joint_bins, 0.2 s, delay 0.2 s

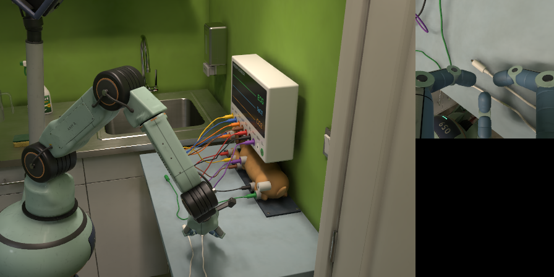R joints 43 35 102 -135 -64 -143, 404 -204 57, 20 58 -79, -28 -74 -61, 26, tips 0 -21 132, 18 10 133, -18 10 133. Torso joints 282. Camera 130 -1302 887, 23 88 -43, 97 -25 -1

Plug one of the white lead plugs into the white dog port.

128 128 128 128 128 128 46 128 128 128 128 128 128 128 128 128 128
